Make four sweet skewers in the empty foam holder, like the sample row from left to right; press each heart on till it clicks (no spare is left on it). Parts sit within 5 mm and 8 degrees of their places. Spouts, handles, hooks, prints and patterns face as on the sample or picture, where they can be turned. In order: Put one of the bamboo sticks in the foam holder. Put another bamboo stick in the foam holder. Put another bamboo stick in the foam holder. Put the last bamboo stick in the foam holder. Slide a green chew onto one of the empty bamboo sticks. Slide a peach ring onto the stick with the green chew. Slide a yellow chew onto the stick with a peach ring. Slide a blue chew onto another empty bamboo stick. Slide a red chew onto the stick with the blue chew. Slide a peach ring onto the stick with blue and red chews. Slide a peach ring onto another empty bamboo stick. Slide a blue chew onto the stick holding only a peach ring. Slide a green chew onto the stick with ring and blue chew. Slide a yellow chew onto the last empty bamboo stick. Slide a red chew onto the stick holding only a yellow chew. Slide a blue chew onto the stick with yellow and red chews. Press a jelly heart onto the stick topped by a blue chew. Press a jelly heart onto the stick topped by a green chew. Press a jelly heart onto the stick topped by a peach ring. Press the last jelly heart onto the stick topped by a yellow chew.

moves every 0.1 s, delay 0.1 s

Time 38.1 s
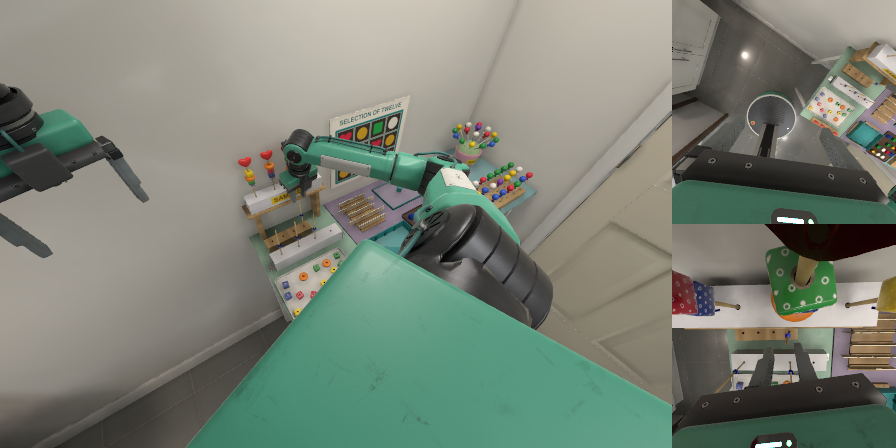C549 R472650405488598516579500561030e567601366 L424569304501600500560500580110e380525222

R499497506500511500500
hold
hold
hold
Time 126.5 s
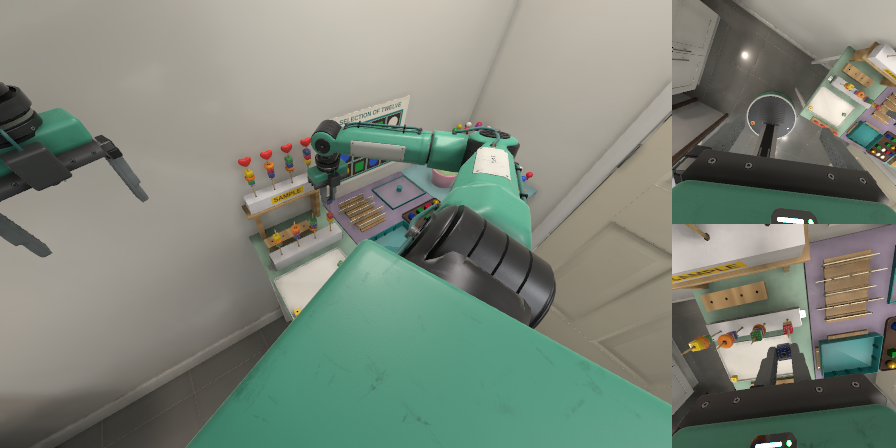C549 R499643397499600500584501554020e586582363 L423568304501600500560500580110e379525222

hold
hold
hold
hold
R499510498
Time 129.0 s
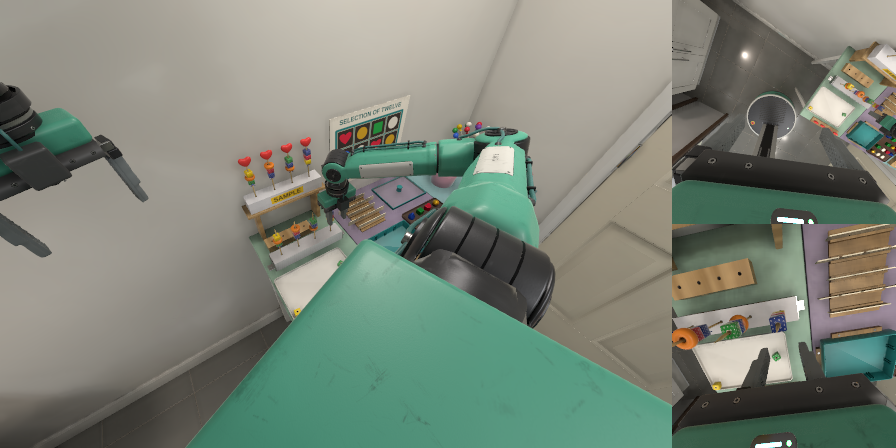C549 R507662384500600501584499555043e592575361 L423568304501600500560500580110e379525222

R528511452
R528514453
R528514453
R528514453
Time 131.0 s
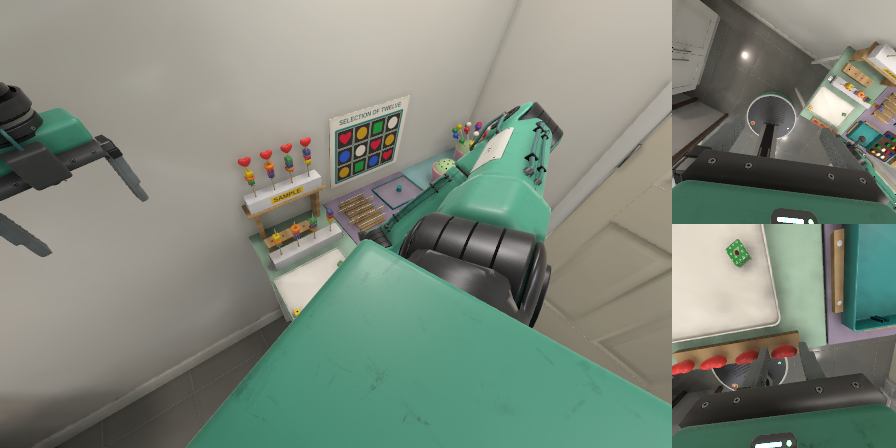C549 R532690343500600500584500554043e595570360 L423568304501600500560500580110e379525222

R500501499
hold
hold
R500499499501500500494
hold
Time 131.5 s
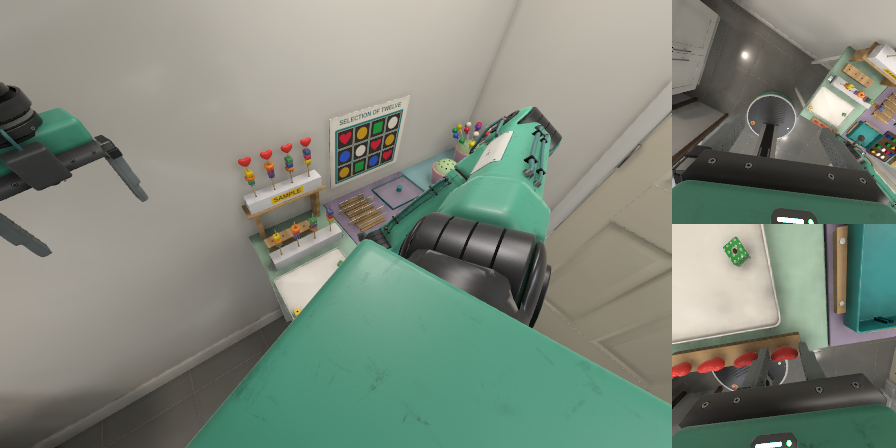C549 R532691343500600500584500554043e596571359 L423568304501600500560500580110e379525222

hold
R501499498500500500494
hold
R500499499500500500494
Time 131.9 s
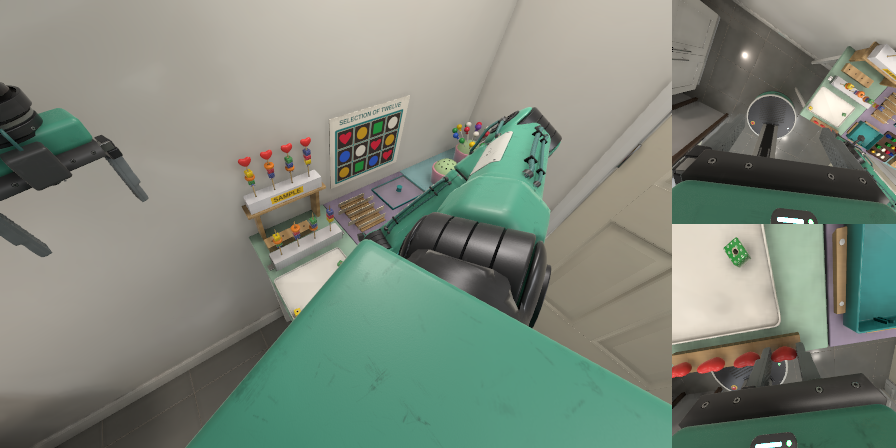C549 R532691343500600501584500554033e596571359 L423568304501600500560500580110e379525222

R500499499
hold
R501492499
R500478499
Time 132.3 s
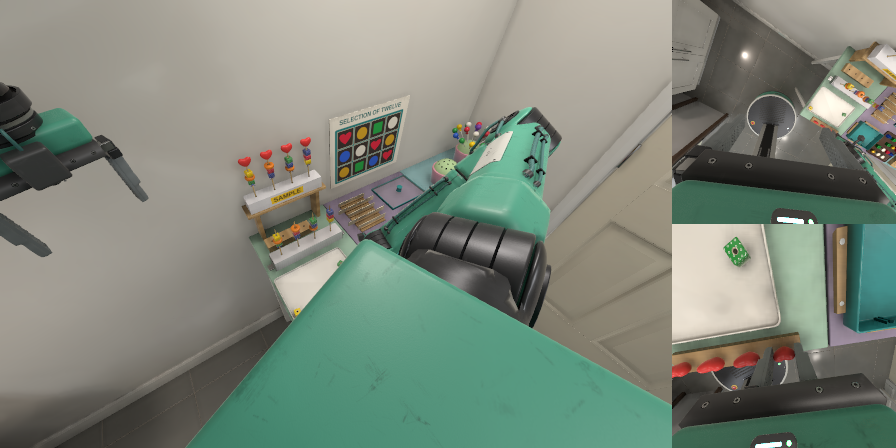C549 R532691343500600500584500554029e595569360 L423568304501600500560500580110e379525222

R497466503
R492460511
R486461522
R479465532
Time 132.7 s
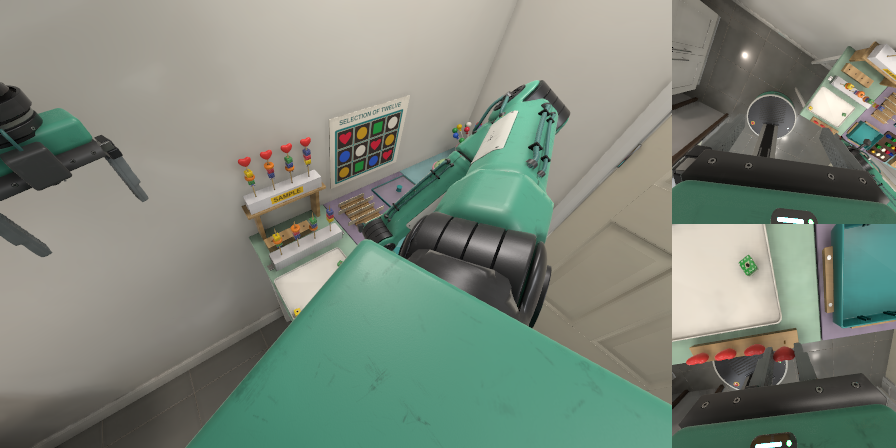C549 R530677347500600501584499554029e592554362 L423568304501600500560500580110e379525222

R476468538
R475470540
R475470541
R474471540
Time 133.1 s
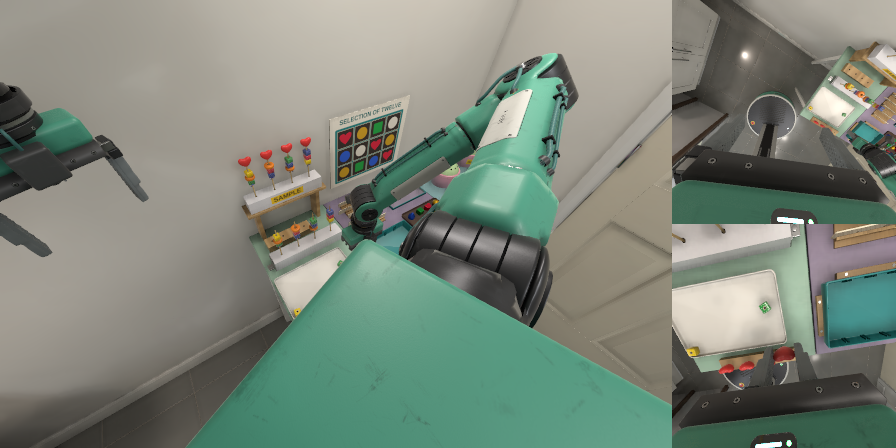C549 R520664363500600500584499554029e592550362 L423568304501600500560500580110e380525222

R474472541
R474474541
R474476542
R474479543e490568500
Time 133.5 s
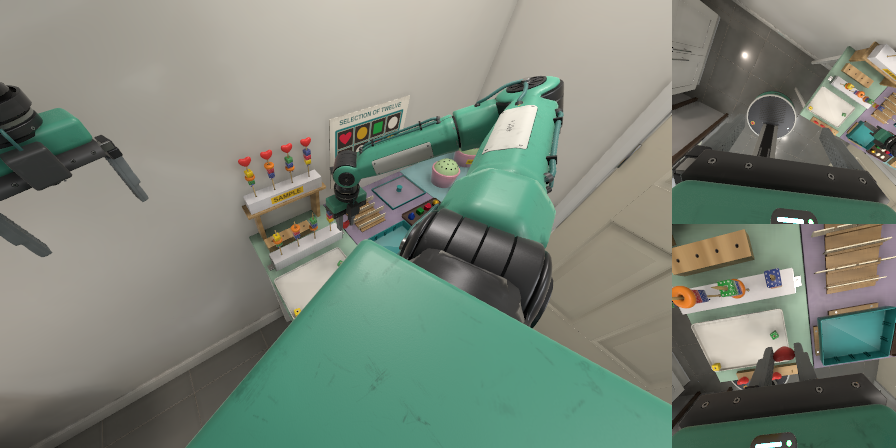C549 R508652381500600500584500554029e593567362 L423568304501600500560500580110e380525222

R477484539e481560502
R481489530500500500500e478546503
R488495518
R495497507
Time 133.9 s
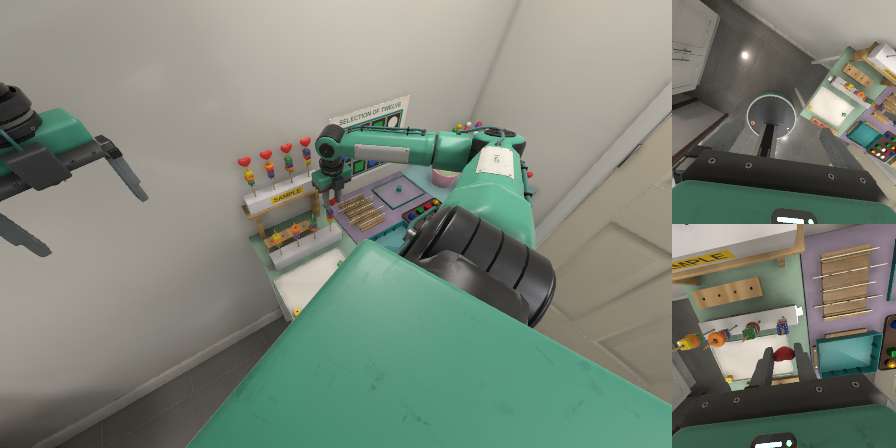C549 R499647396500600499584500554029e585586362 L423568304501600500560500580110e380525222

hold
hold
hold
hold
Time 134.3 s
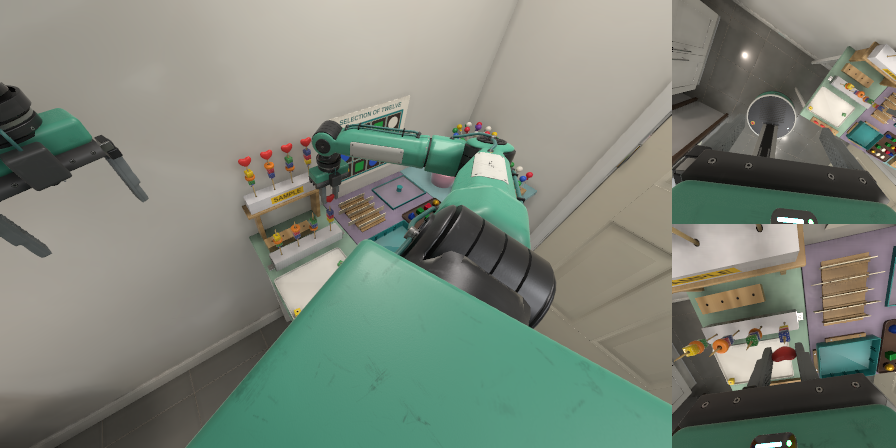C549 R499646398500600500584500554033e585586363 L423568304501600500560500580110e379525222

R500505499
R500511499
R501512499
R501510499501500501504
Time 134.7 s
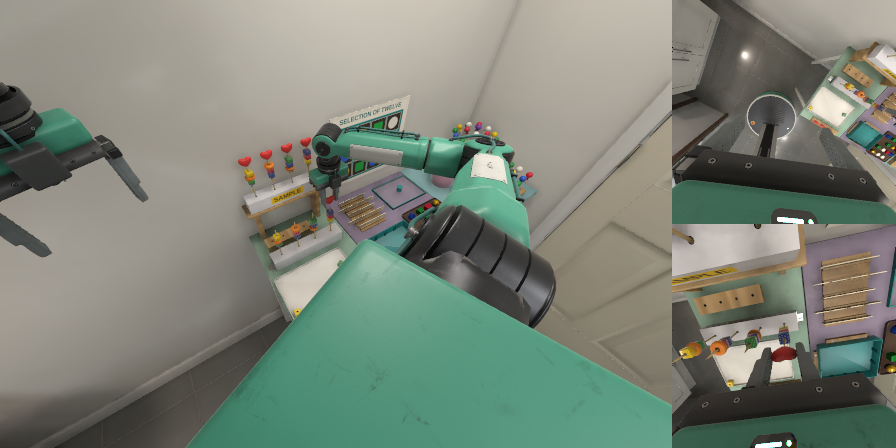C549 R499650398500600500584500554035e585588362 L423568304501600500560500580110e380525222

R501509499
R502509498
R502509498
R503508498
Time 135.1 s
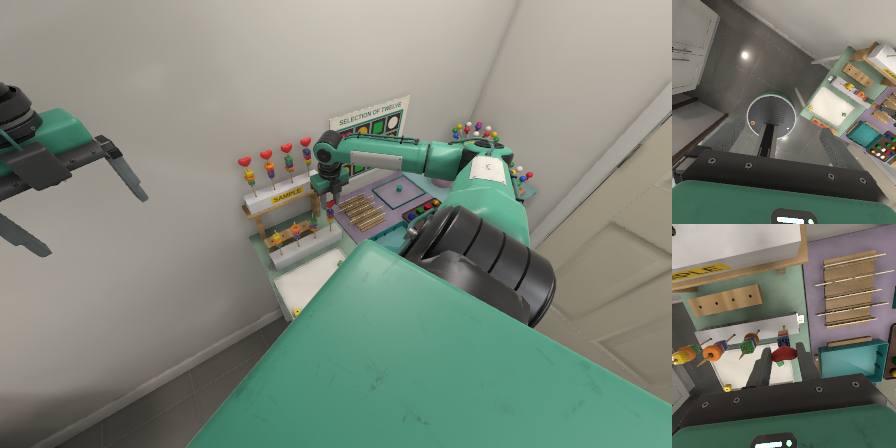C549 R499654398499600501584500554035e585588362 L423568304501600500560500580110e380525222

R503508498
R502508498
hold
hold
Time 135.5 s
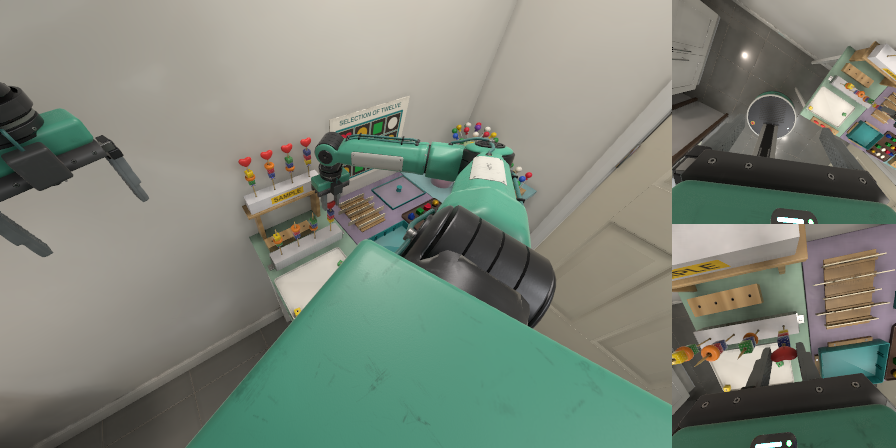C549 R499654398499600501584500554035e585588363 L423568305501600500560500580110e380525223

R499502499
R498498499
R498497499
hold
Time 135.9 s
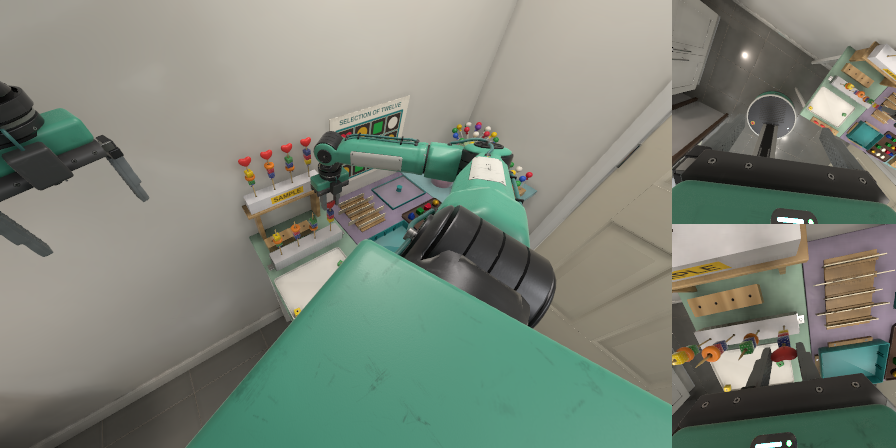C549 R499654398500600500584500554035e585589362 L423568304501600500560500580110e380525222

hold
hold
hold
hold
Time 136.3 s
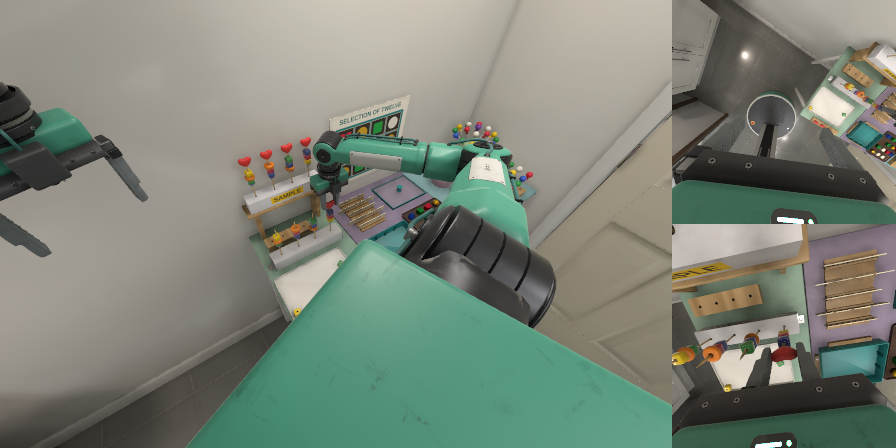C549 R499653398500600501584500554035e585589362 L423568304501600500560500580110e379525222

R500501499
R500503499500500500510
R501502499500500500508
R501502498
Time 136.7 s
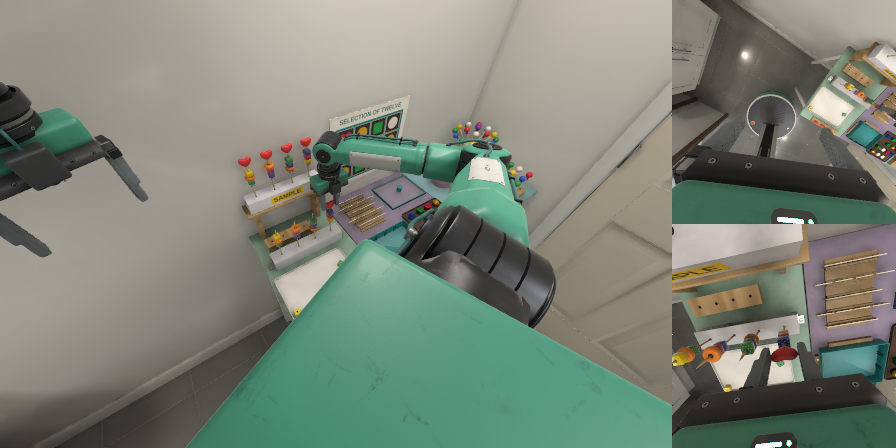C549 R499654398500600500584500554043e584590362 L423568304501600500560500580110e380525222

hold
R501498497
R507497488
R514497477
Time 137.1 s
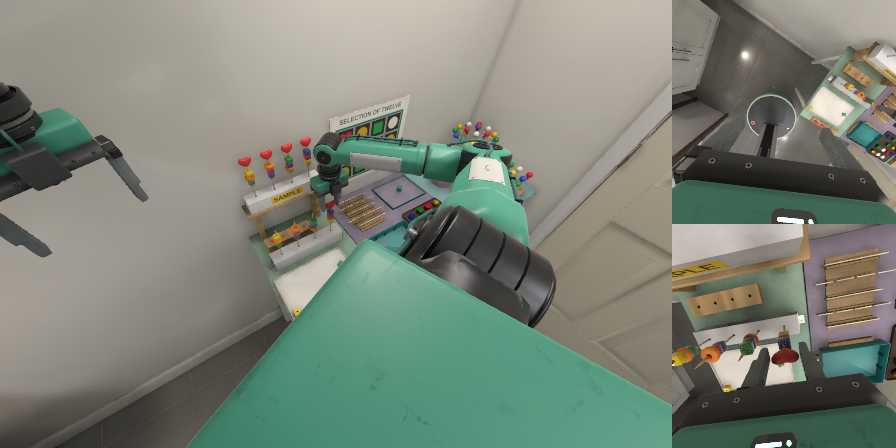C549 R500654396500600500584500554043e586588362 L423568304501600500560500580110e380525222

R519499465
R521504458
R519511454
R515515453500500500500
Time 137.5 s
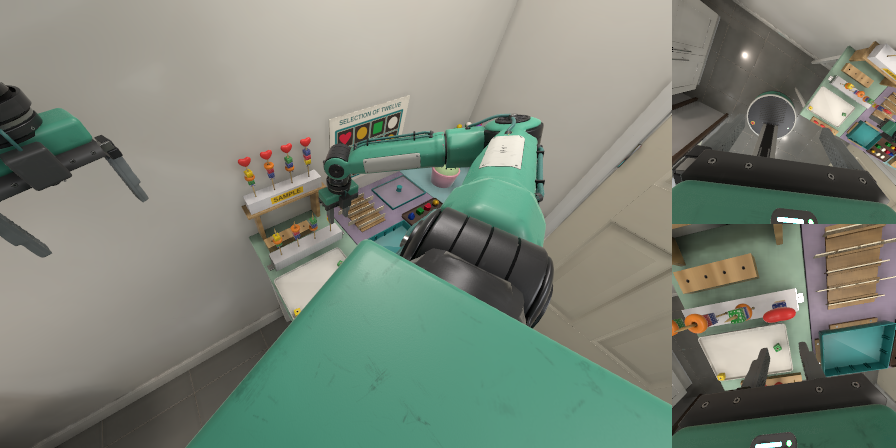C549 R507657380500600501584500554043e593569362 L423568304501600500560500580110e379525222

R514517453
R514518454
R515518454
R515518453
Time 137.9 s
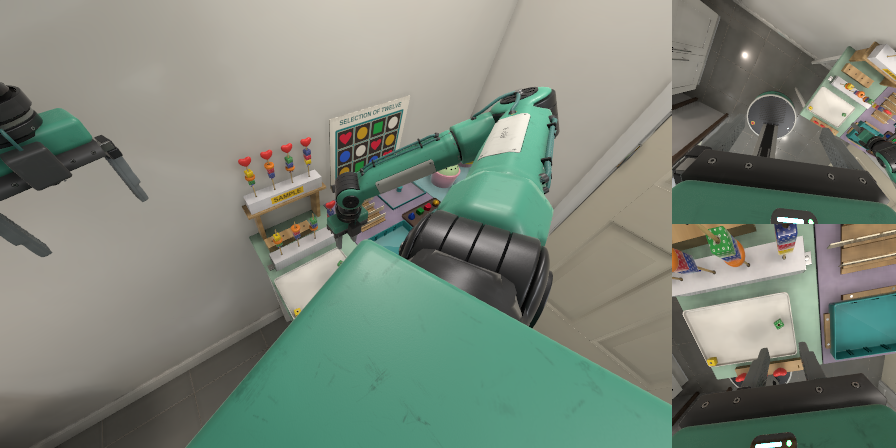C549 R513665361500600501584500554043e593561362 L423568304501600500560500580110e380525222

R515518453
R514519454
R513520457
R511522462
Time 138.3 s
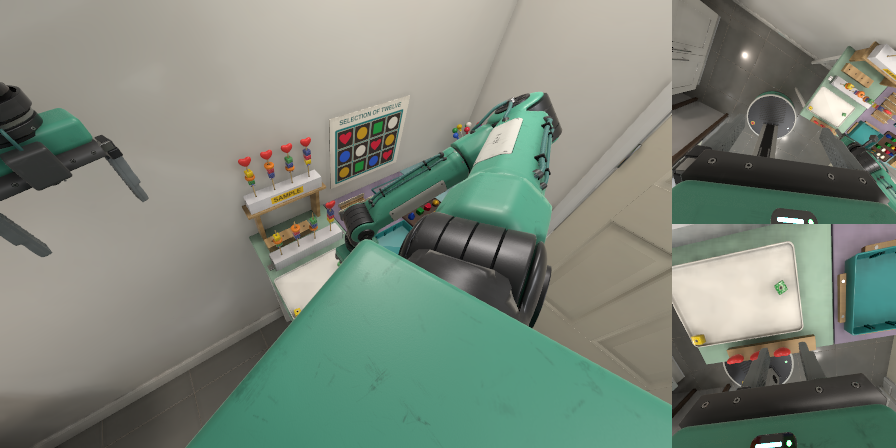C549 R519673342500600501584500554043e594567361 L423568304501600500560500580110e380525222

R508522476
R503520490
R501513497
R500504499
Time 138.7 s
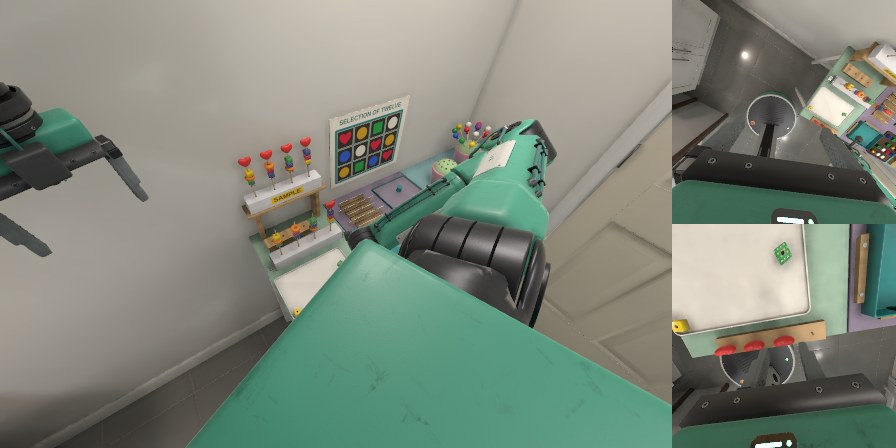C549 R521681336500600500584500554043e597577358 L423568304501600500560500580110e379525222

hold
hold
hold
R500509500
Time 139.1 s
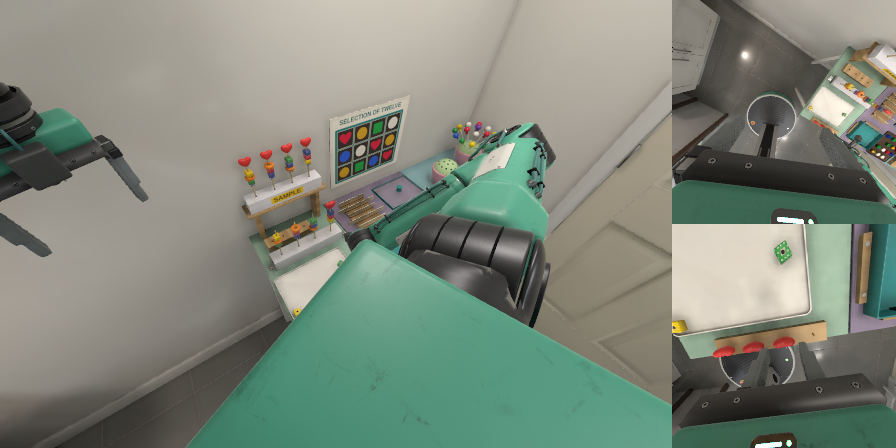C549 R521681336500600500584500554043e597577358 L423568304501600500560500580110e379525222

R500519500
R500521499
R500516499
R500510499
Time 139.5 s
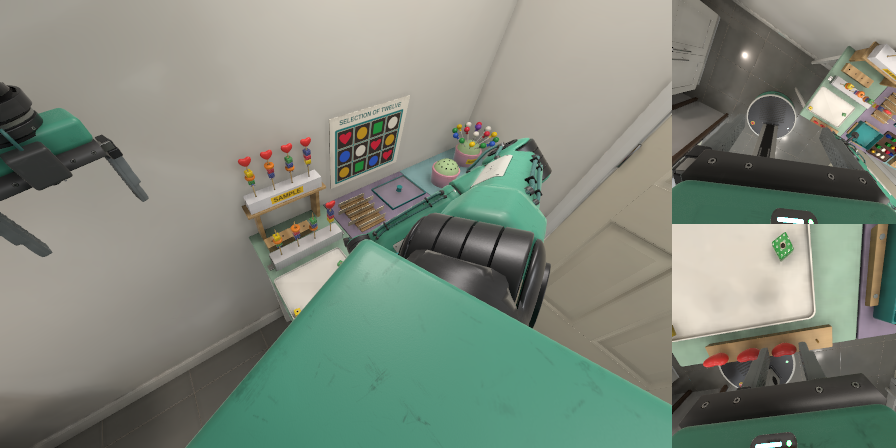C549 R521689336500600500584500554043e597585355 L423568304501600500560500580110e379525222

R500504498
R501501499
hold
hold
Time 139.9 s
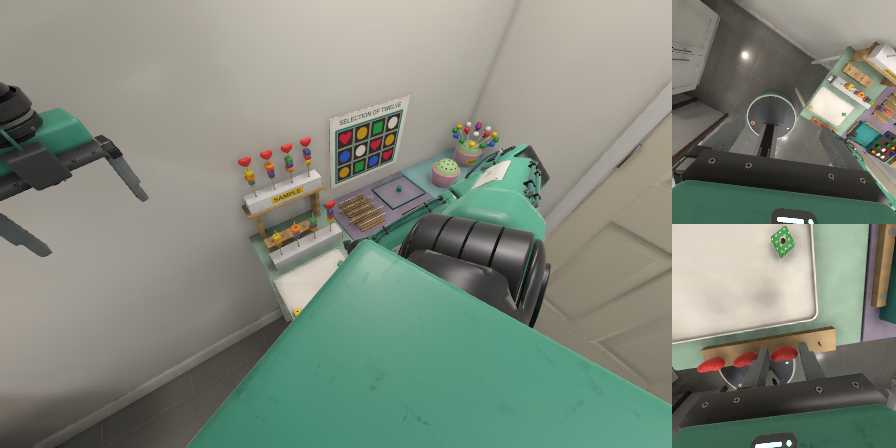C549 R521691336500600500584500554043e598587354 L423568304501600500560500580110e379525222

R500499499500500500494
hold
hold
R500499499500500500494
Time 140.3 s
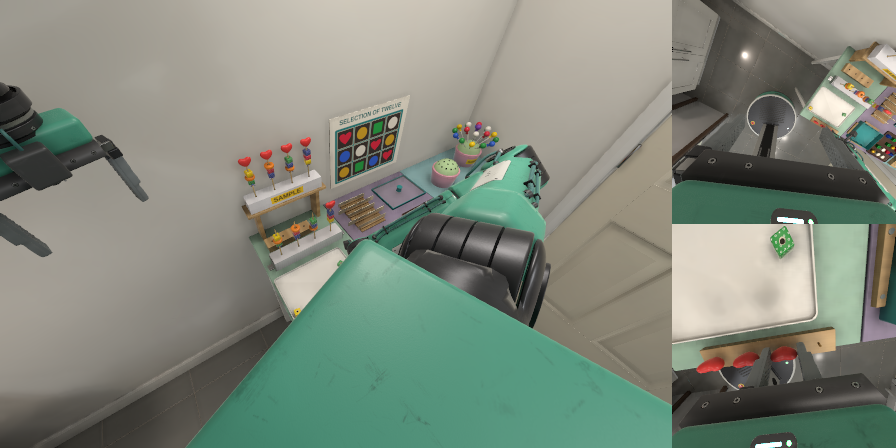C549 R521691336500600500584500554037e598587354 L423568304501600500560500580110e379525222

hold
R500499499500500500494
hold
hold
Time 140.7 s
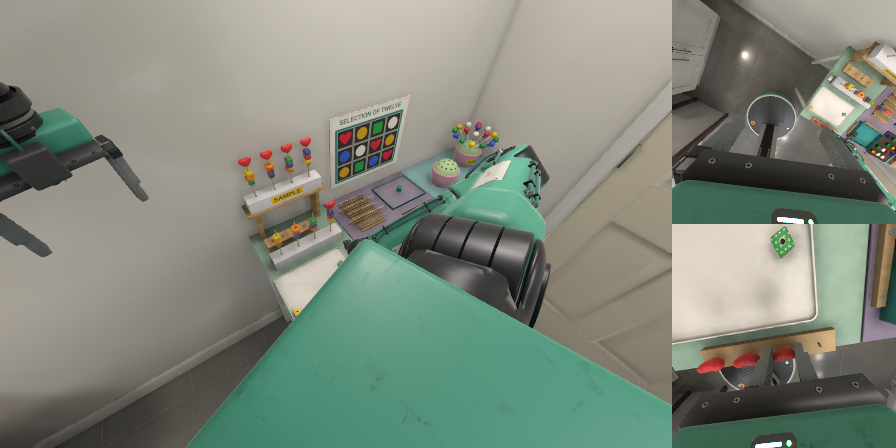C549 R521691336500600500584500554030e598587354 L423568304501600500560500580110e379525222

R501497499
R500485499
R499471500
R495462506
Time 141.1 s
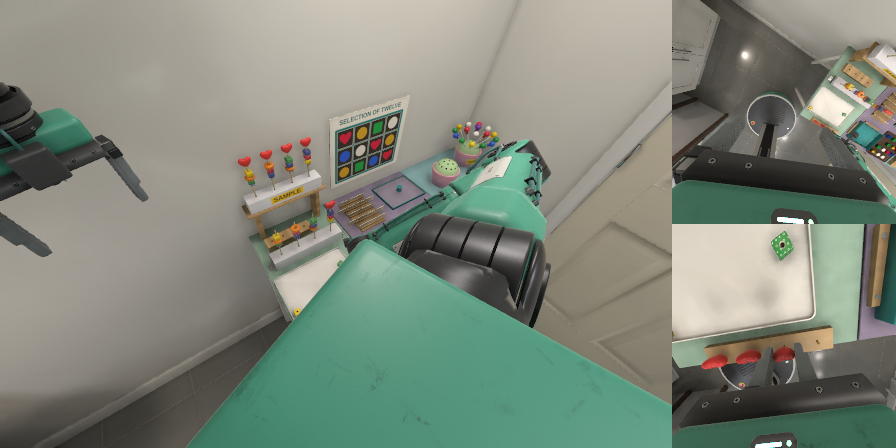C549 R521685336500600500584500554029e597581356 L423568304501600500560500580110e379525222

R489460515
R481463527
R476467535
R474469539
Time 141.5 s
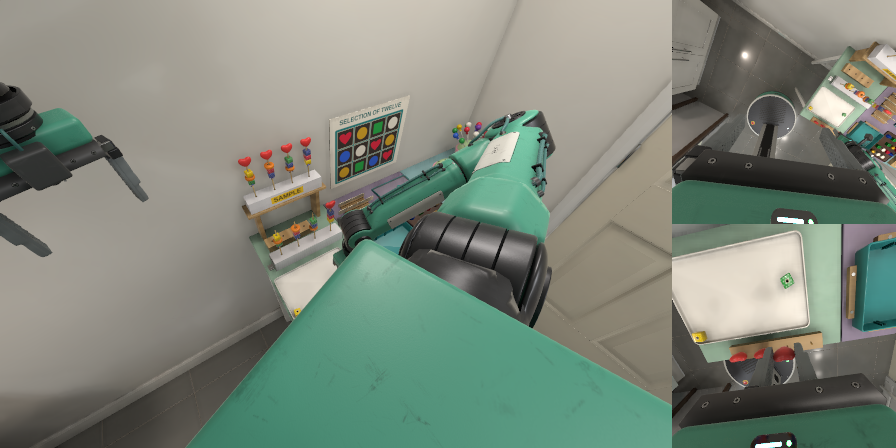C549 R514670347500600500584500554029e594571360 L423568304501600500560500580110e380525222

R474470539
R473471539
R472472539
R472473540
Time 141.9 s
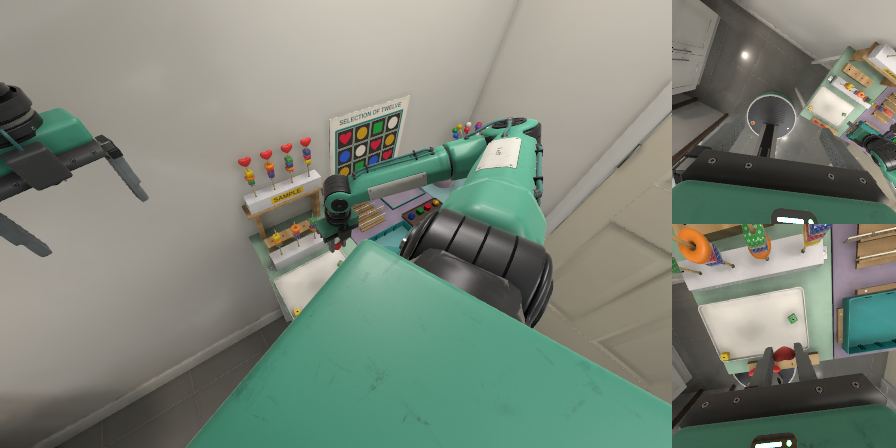C549 R502658364500600500584500554029e592579361 L423568304501600500560500580110e379525222

R472475540
R471477541
R471480540
R476486532
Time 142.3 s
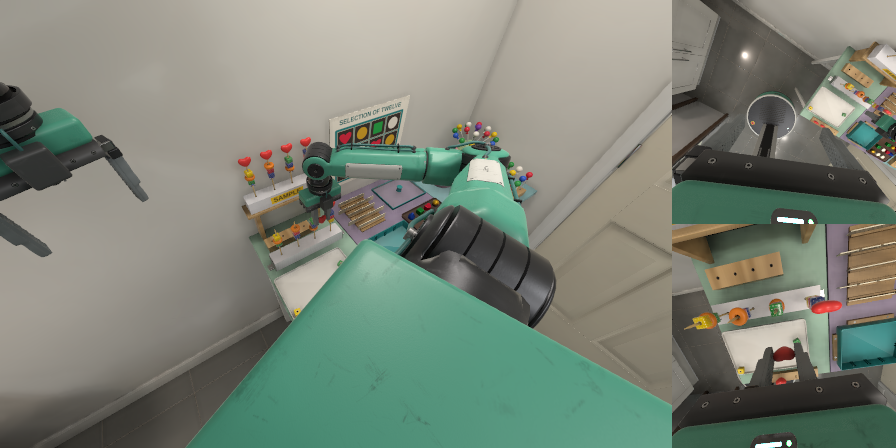C549 R490648382500600500584500554029e581593363 L423568304501600500560500580110e380525222

R483492523
R492496512
R498498503
R501499498501500500496
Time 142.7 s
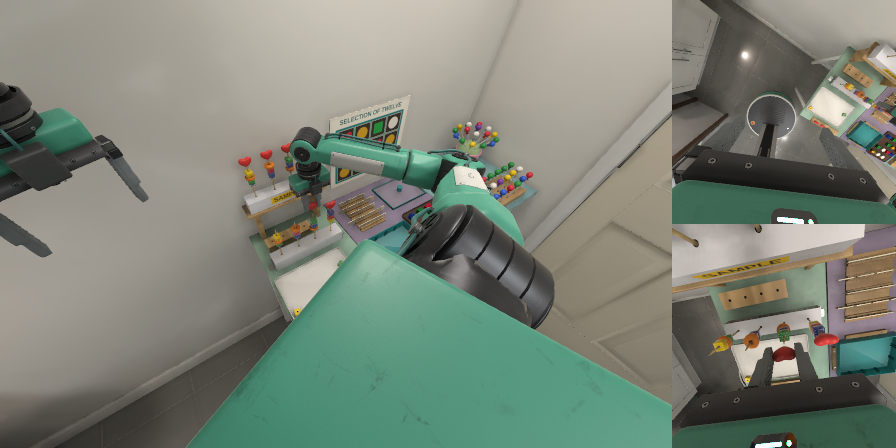C549 R485646389500600500584500554032e575597364 L424568304501600500560500580110e380525222

hold
R500499499
hold
R500499499500500500504
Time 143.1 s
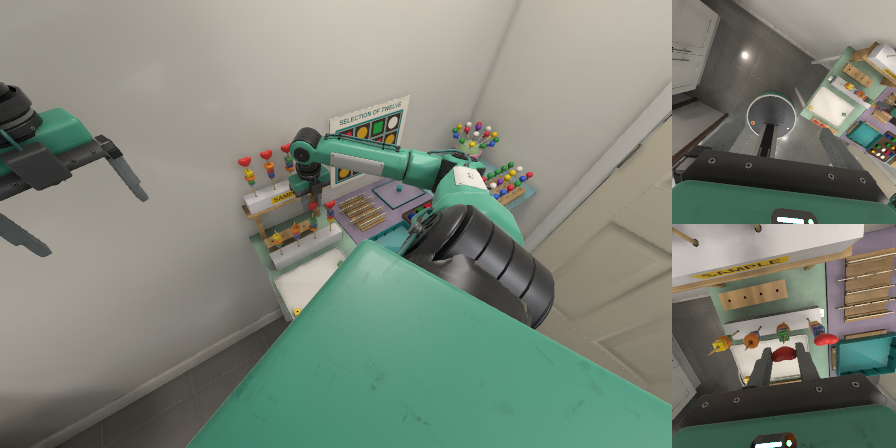C549 R485646389500600501584500554034e575597364 L423568304501600500560500580110e380525222

hold
hold
R501505498500500500504
R501511498
R500512498
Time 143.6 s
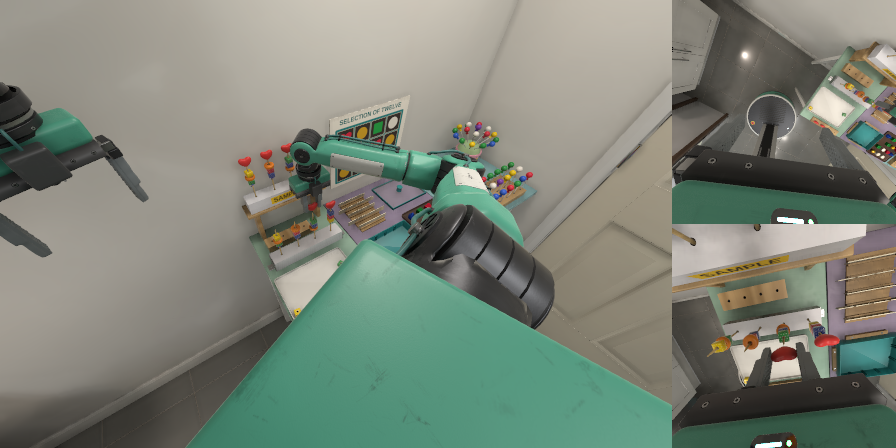C549 R485649389500600500584500554035e575598364 L424568304501600500560500580110e380525222

R500510499
R501509499
R502509498
R502508498
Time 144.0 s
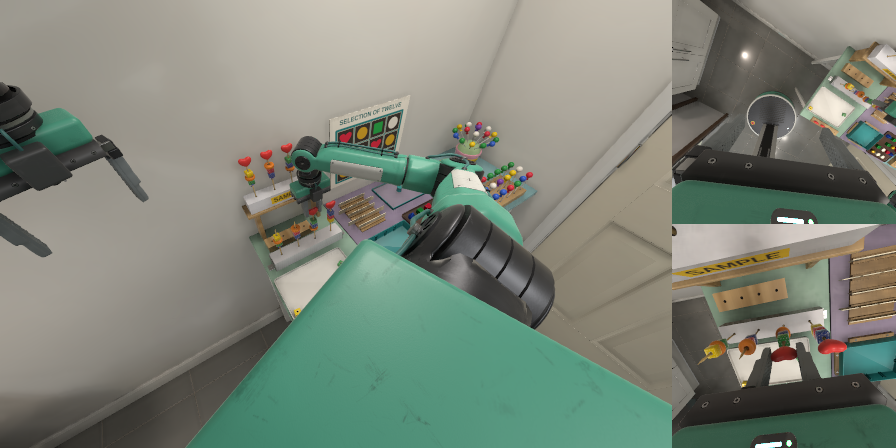C549 R485653389500600500584500554035e575600363 L424568304501600500560500580110e380525222

R502508498
hold
hold
hold
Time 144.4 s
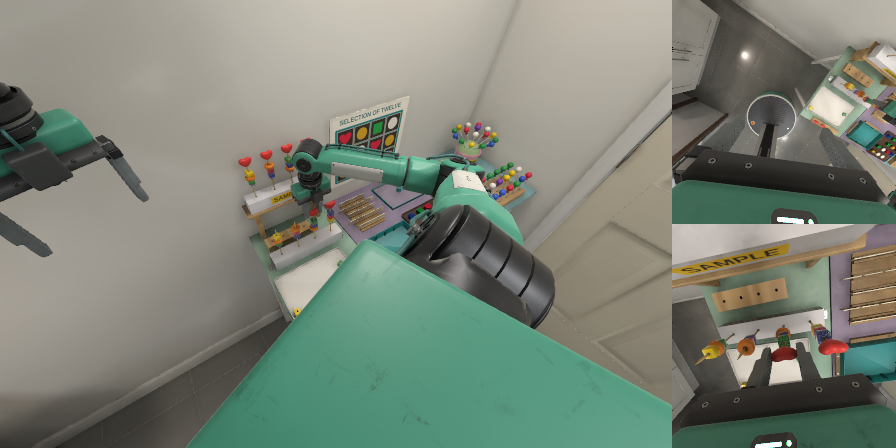C549 R485654390499600501584500554035e575600364 L423568304501600500560500580110e380525223

R500502499
R499497499
R499496499
hold
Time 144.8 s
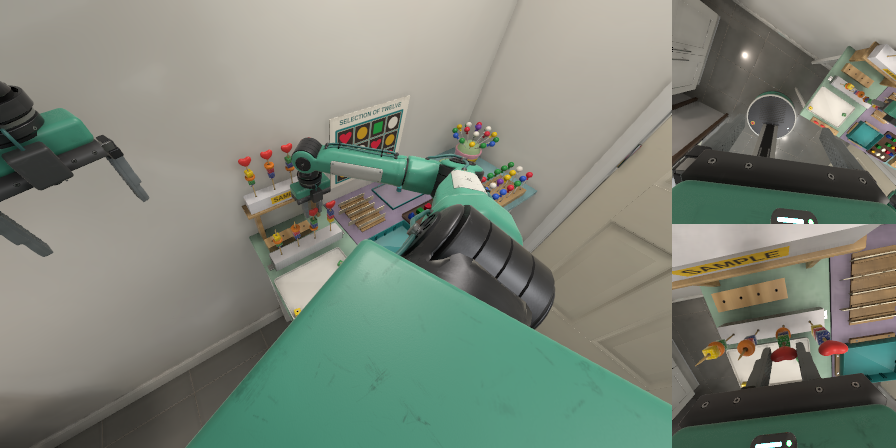C549 R485653389500600500584500554035e575600363 L423568304501600500560500580110e380525222

hold
hold
hold
hold
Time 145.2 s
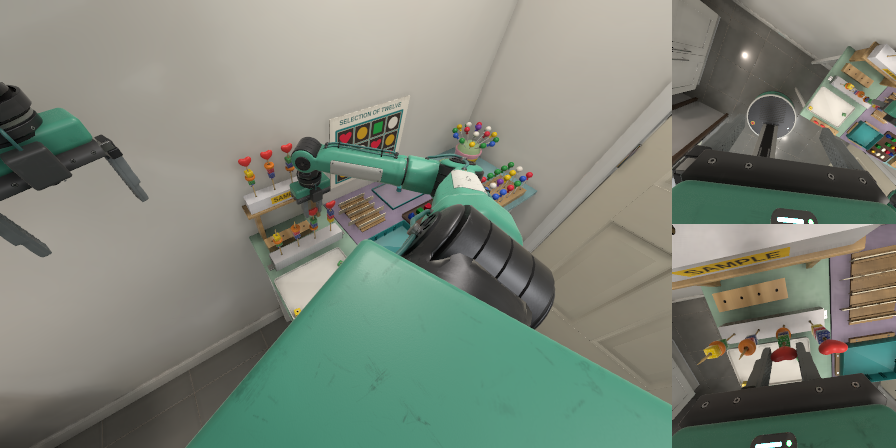C549 R485653389500600500584500554035e575600363 L423568304501600500560500580110e380525222

R500501499
R500503498500500500510
R501503498500500500508
hold
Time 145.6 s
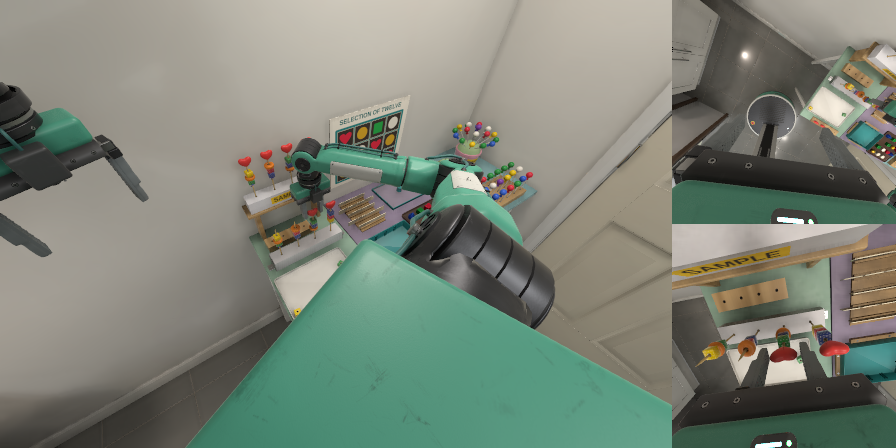C549 R485654389500600500584500554043e575600363 L424568304501600500560500580110e380525222

hold
R501498497
R508497486
R517497472
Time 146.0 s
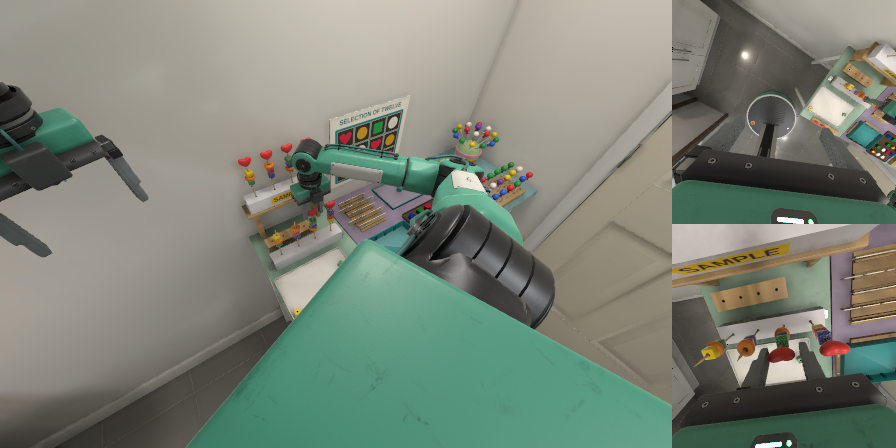C549 R486654387500600500584500554043e577599362 L424568304501600500560500580110e380525222

R523502459
R523508452
R521515449
R519519448
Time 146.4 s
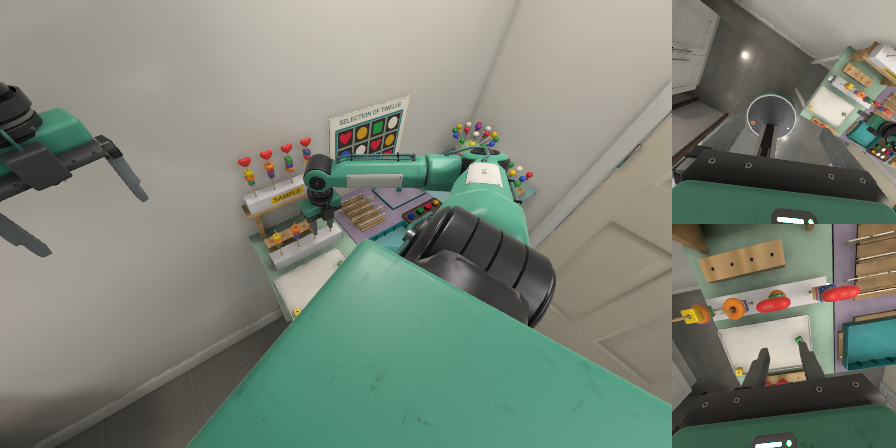C549 R495658368500600500584500554043e587590360 L423568304501600500560500580110e379525222

R519521448
R519521448
R519521448
R519521449
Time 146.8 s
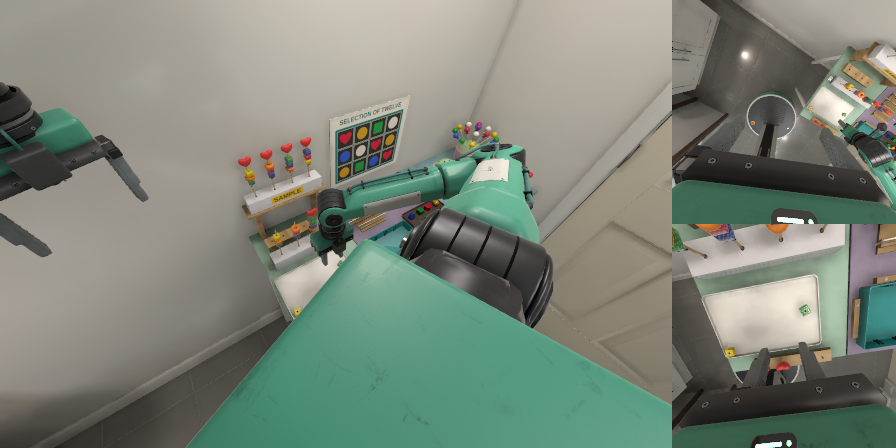C549 R503667347500600500584500554043e593588358 L423568304501600500560500580110e380525222

R518522451
R516524455
R511525470
R505524486
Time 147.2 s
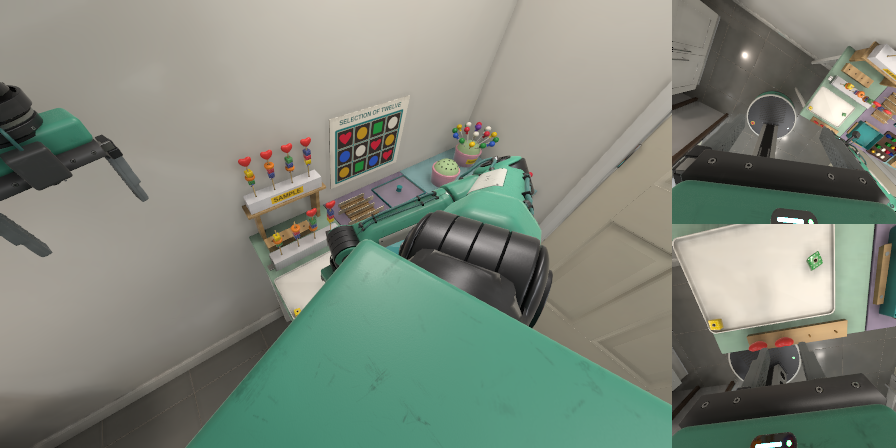C549 R510677329500600500584500554043e595595353 L423568304501600500560500580110e379525223

R501515496
hold
hold
R501499499
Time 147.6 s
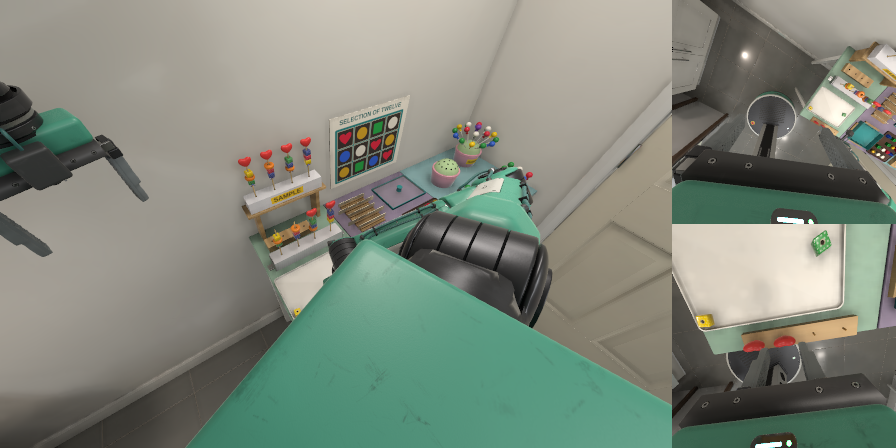C549 R510681328500600500584500554043e595598351 L423568304501600500560500580110e380525222

R501501499
R500509500501500500500
R500518501
R500520500
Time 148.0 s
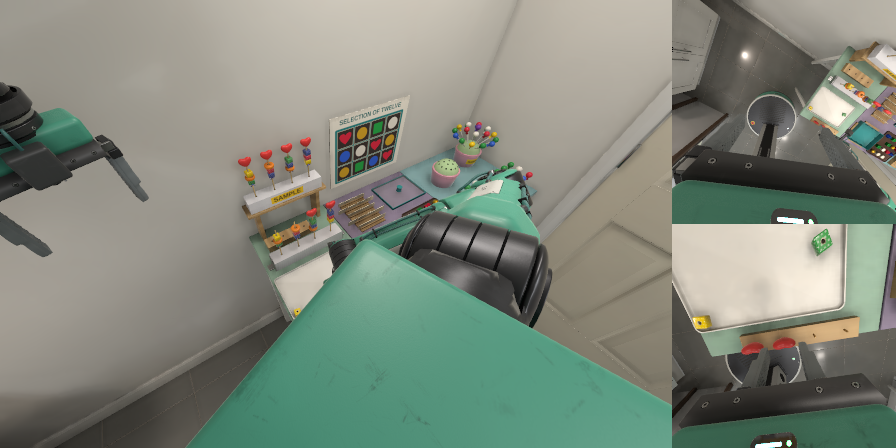C549 R510685329500600500584500554043e595601350 L423568304501600500560500580110e380525222

R500516499
R500510499
R500505499
hold
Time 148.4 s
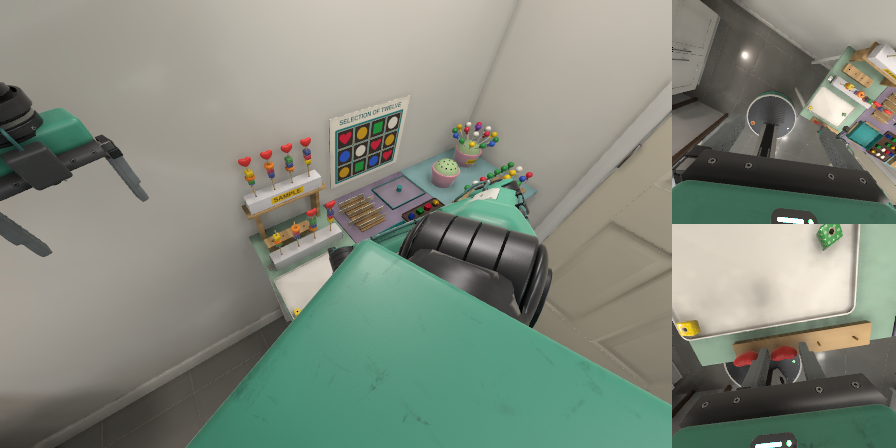C549 R510691329500600500584500554043e595604348 L423568304501600500560500580110e380525222

hold
R501499499500500500494
hold
R500499499501500500494
